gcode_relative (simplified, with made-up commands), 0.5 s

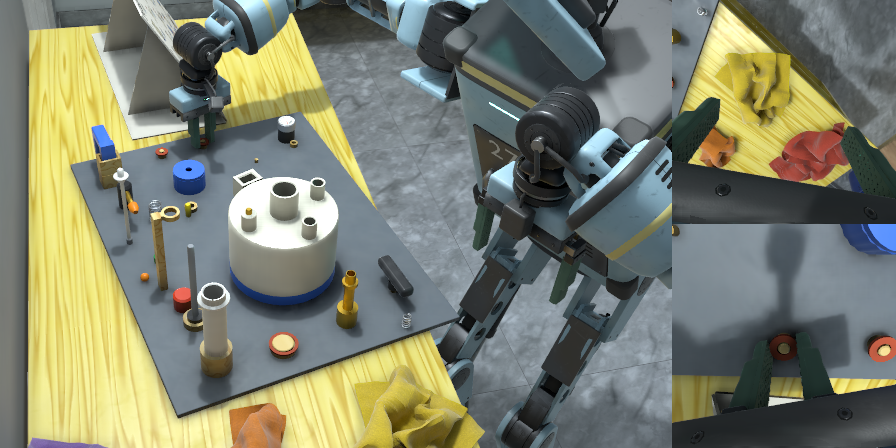R 301 -635 850, 0 1 -100, 100 -4 0, 23. L 400 161 1162, 0 0 -100, 0 100 0, 110. Base. Camera 1127 541 1911, -54 -52 -67, -73 68 6

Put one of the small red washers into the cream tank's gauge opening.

T1 G91 G1 X6.6 Y12.8 Z28.3 A0.0 B0.0 C0.0 S17.2
